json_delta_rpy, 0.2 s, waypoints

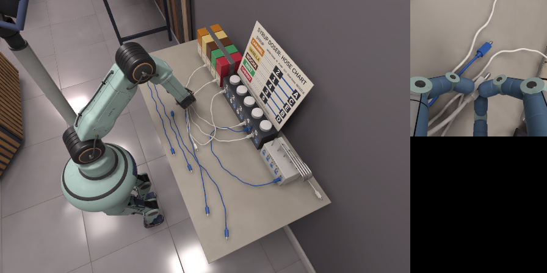R 480 252 55, 18 64 -75, 93 13 34, 10, tips 0 -15 133, 8 4 130, -12 10 133. Base. Camera 246 -564 1086, 20 45 -87, 91 -40 -1

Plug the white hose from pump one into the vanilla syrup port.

{"arm": {"position": {"x": 1.4, "y": 4.0, "z": 4.9}, "rotation": {"roll": 0.4, "pitch": 0.1, "yaw": -0.5}, "grip": 0.00, "thumb": {"thumb_x": 0.0, "thumb_y": 4.1, "thumb_z": -2.4}, "index": {"index_x": 0.0, "index_y": 0.1, "index_z": 0.6}, "middle": {"middle_x": 4.1, "middle_y": -5.6, "middle_z": -4.0}}, "base": {"forward": 0.1, "left": 0.2, "turn_left": 0.0}}
